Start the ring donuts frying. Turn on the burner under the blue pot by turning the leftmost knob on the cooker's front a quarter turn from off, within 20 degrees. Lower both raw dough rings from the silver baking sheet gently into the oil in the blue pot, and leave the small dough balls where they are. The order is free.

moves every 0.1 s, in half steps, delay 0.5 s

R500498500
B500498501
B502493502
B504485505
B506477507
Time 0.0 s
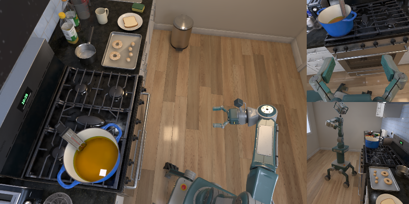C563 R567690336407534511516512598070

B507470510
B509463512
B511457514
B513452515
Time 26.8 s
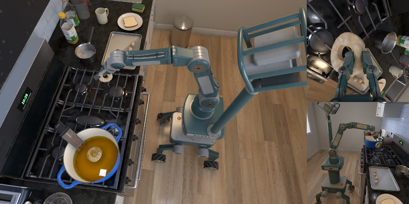C563 R437716403447582521433444549012

R510484366498476499500
R513488366498476499500
R514492364497478500500
R517494364497478500500
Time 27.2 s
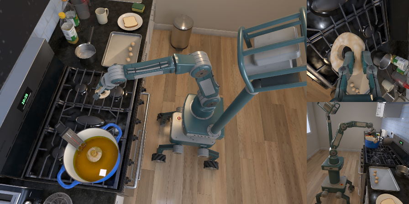C563 R438710373444582511425444535012

R516496366497478500500
R516498366497478500500
R517498367497478500500
R518506375498478499500
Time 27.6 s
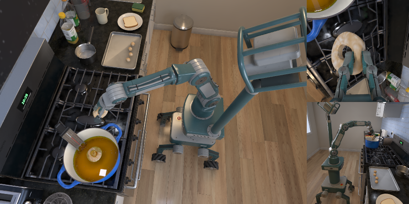C563 R440708344444583501419445522012

R513520390495482496500
R510552421492486493500
R508582454491490489500
R506600481489494485500
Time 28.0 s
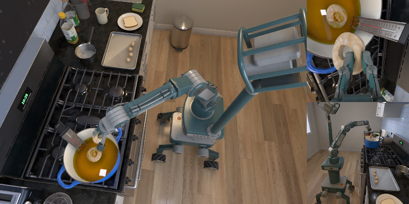C563 R444708314445583491417446509012

R504602498490498484500
R502582504491498487500
R502562501492498488500
R497548503491500487500
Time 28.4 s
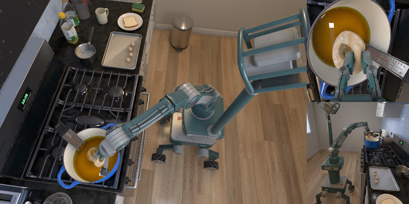C563 R446720296451585482413450502012

R492542503487502481500
R483536504483502477500
R477536502481502473500
R475534502481504470500
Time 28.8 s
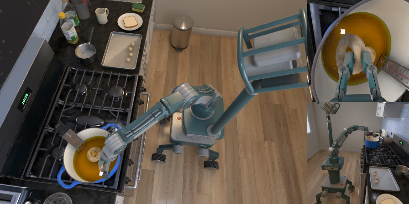C563 R446738295460588476408460503012

R475534502481504470500
R477532502481504473500
R482528503483502477522
R490514502491502487500
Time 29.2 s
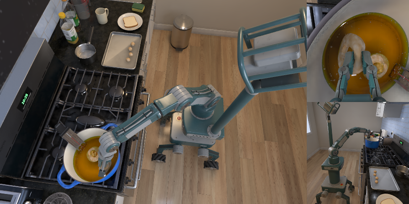C563 R442748295475591466403476508012

hold
hold
R504494501
R513486500
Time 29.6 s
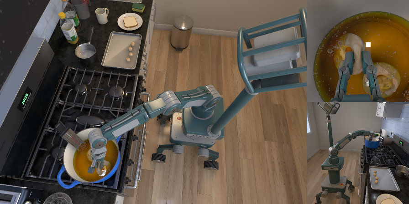C563 R437755295492589455401498513014

R520476499
R516478500
hold
R503496503498500499500
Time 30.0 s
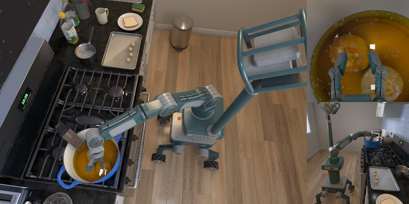C563 R436756295494588454401500513034

hold
hold
hold
hold
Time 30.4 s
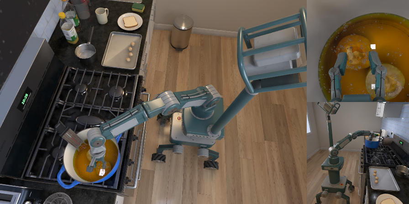C563 R438753295493589454401500513034

R503496503
R503496505
hold
hold
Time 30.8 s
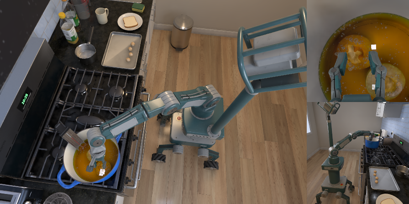C563 R438753295494588453401500513034

hold
R501462508502516501500
R500426516502534501500
R503400518502544501500
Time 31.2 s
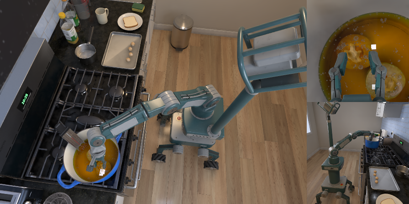C563 R438753295494588453401500513034

R507398517499544502500
R532398509486532507500
R559410499475520510500
R584438488471514509500
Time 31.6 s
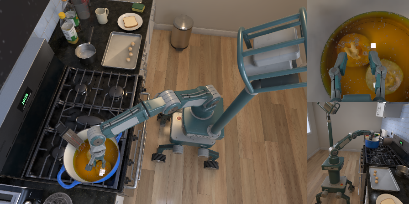C563 R438746296488588455403500525034

R596472477471514506500
R607490471467518508500
R612494468464522511500
R614500469464526511500
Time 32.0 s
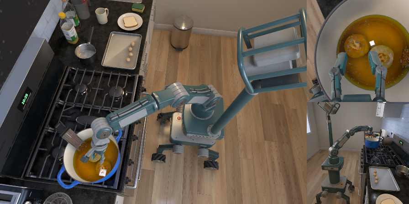C563 R444726298474583452412500548034

R611510469465528512500
R585514478474524512500
R549512489486514507500
R525512495492508503500
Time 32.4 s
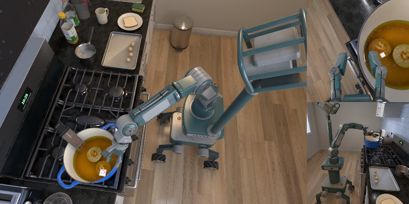C563 R466722292461567437419508558034

R521512494493508502500
R522510493493506502500
R521510494495508503500
R521512497495508503500
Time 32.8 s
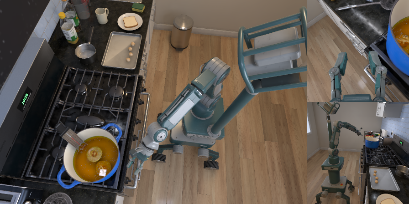C563 R484724287446552434429514569034

R522512496496508502500
R522512496495508503500
R528538489492520506500
R536574486491534511500
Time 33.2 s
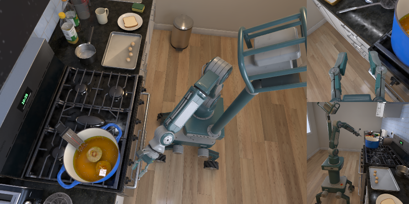C563 R488728285441548435433516572034

R530598486495542515500
R516602490500544518500
R503598497503544521500
R494594500506544524500
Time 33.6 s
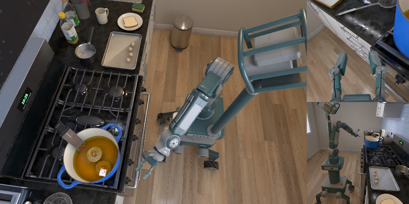C563 R493733284434543438439518577034

R489590501506542526500
R489592501506540526500
R487594500508540528500
R487598500509538529500
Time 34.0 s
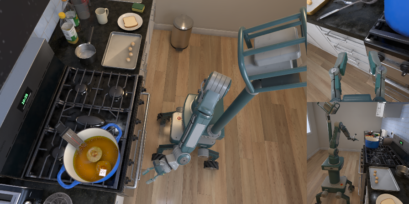C563 R497754281413532462464513593034

R492592501506532526500
R493580502504526522500
R496550502502516513500
R499518502
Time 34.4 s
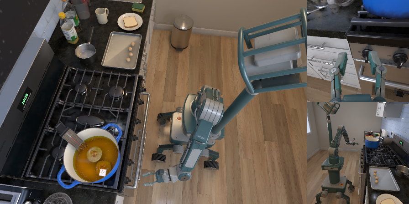C563 R494775281402516492492503600034

hold
hold
hold
hold
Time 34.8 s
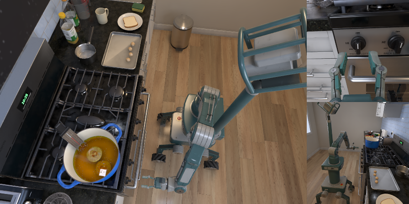C563 R492793281401500512512500599034

hold
R499496502
hold
hold
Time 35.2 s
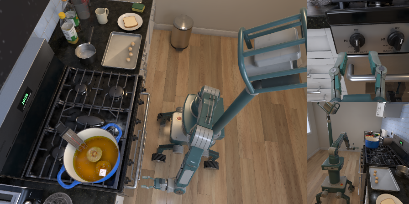C563 R492793281401500512512500599034

hold
R470508504500500500497
R442518506
R427520511
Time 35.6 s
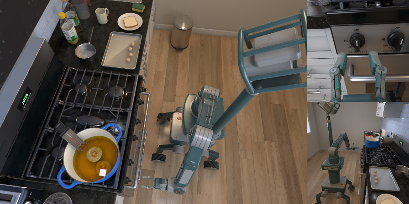C563 R492793281401500512512500599034

R431512509499500502500
R445504508
R466498505
R486498504
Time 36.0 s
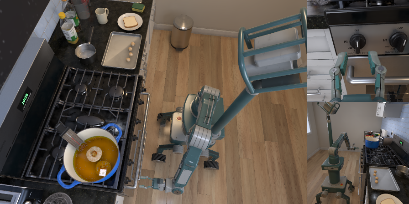C563 R485795281401500512512500599031

hold
R499496504500500500490
R499496504500500500490
R497496503500502500490
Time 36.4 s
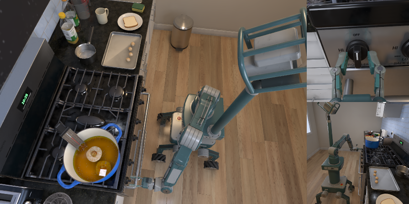C563 R474797282401500512512500599031

R496496499500500500477
hold
hold
hold
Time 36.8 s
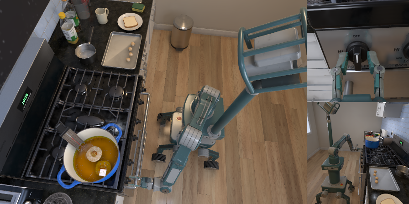C563 R474797283401500512512500599023

hold
R495496503511500499500
R495496503535500496500
R495496503559500493500
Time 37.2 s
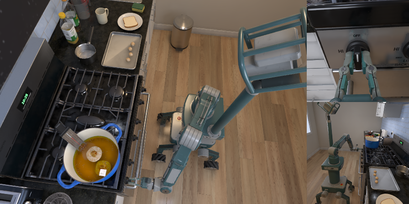C563 R474797282401500512512500599011

R493496505582500491500
R495496506597500489500
R495496506605500488500
R495496506608500488500
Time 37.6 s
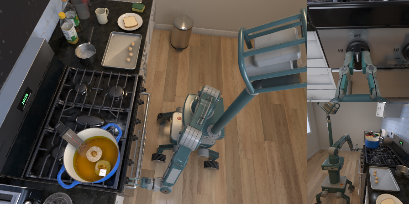C563 R474797282401500512512489599011

R495496506607500489500
R495494506597500491500
R495494506582500491500
R495494509558500494500
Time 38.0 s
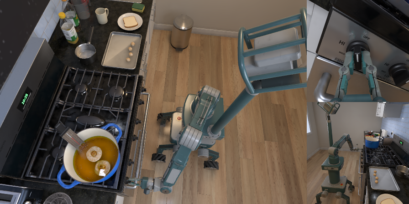C563 R474797282401500512508430571011

hold
hold
hold
R502496501500500500500
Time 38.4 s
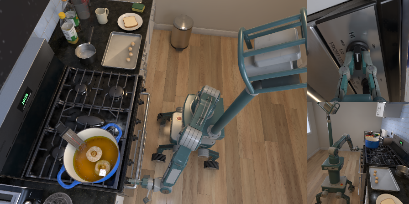C563 R474797282401500512501401510011

hold
hold
hold
R502496501
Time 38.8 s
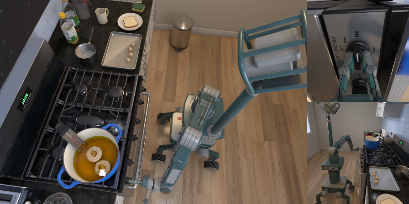C563 R474798282401500511500400499011

hold
hold
hold
R502496501500500500524
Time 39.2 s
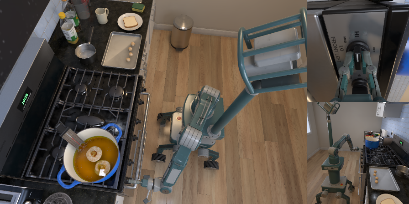C563 R474798282401500511499400500011

R499494504502500501500
R498492506
R498492506502502501500
hold
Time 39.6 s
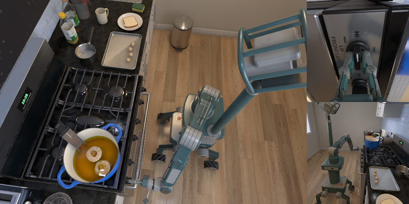C563 R474798282401500511499400500011

hold
hold
hold
R502498504500500500510
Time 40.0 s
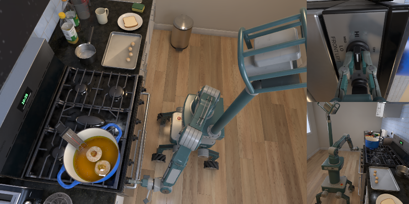C563 R474797282401500512500400499019

R503498503
R511496499500500500520
R535496496
R563496494500500500511
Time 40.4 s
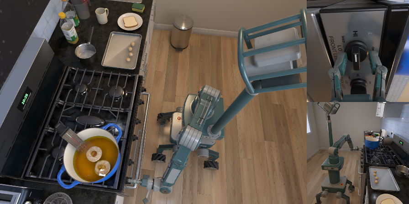C563 R473797282401500512500400499035

R590496491
R600496488500500500509
R591498489
R570498492
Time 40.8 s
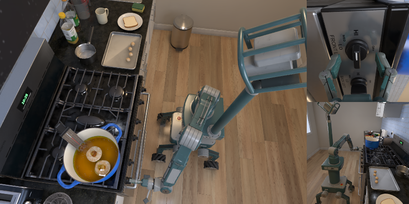C563 R476797282401500512500400498055

R539496497
hold
hold
hold
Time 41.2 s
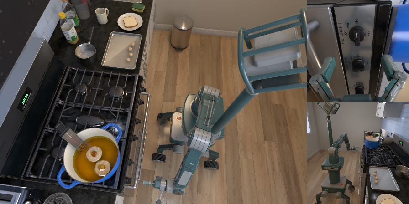C563 R496797279401500512500400498070

hold
hold
R500498503
hold
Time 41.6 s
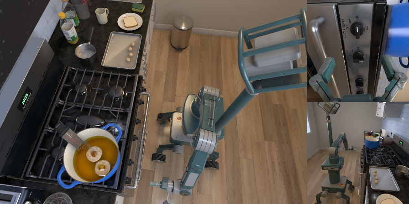C563 R501797279401500512500400498070

hold
hold
hold
hold
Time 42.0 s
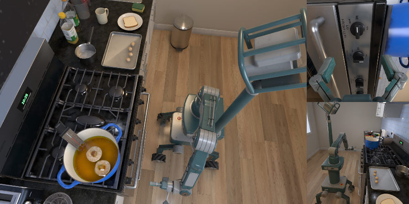C563 R501797279401500512500400498070

hold
hold
hold
hold
